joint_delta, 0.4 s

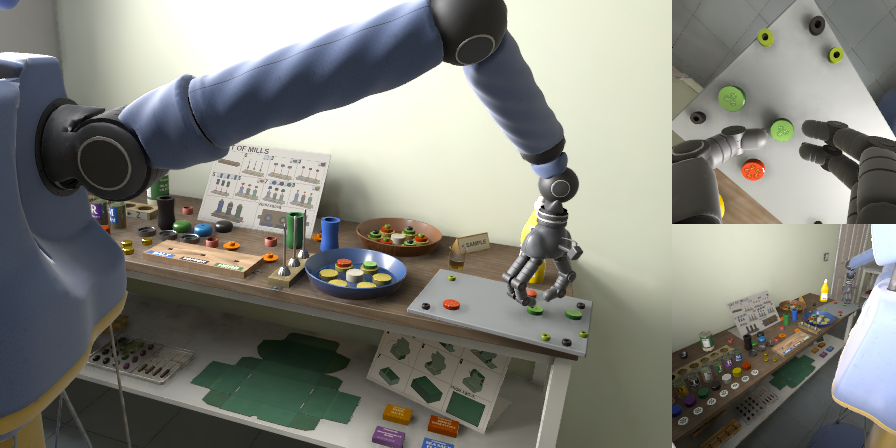R joints 5 116 -46 84 -51 30 -35, 381 -1009 42, 0 1 -100, -47 88 0, 38, tips 0 -31 159, 15 30 160, -15 30 160. Torso joints 550. Base. Camera -792 -680 577, 94 10 -32, 12 -99 5

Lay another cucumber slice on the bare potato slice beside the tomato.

R489479507491506485502498t500502500i500498500m500498500 B500500500
